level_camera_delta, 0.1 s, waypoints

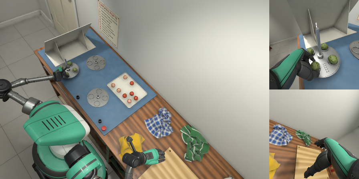R 237 1050 202, 23 97 6, 93 -24 28, 96, tips 15 -12 123, 21 106 124, 4 106 125, -13 107 122, -28 104 102. L -402 1295 884, 33 90 29, 66 0 -75, 19, tips 15 -23 125, 15 -70 126, 7 -43 69, -10 -40 62, -21 -39 56. Base. Camera 1354, 11 85 51, 99 -13 0

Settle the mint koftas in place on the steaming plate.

R500500501500499500500t500500500 L500498500500500500486t500493499i501506499m500500497r500499498l500499499 B500500500
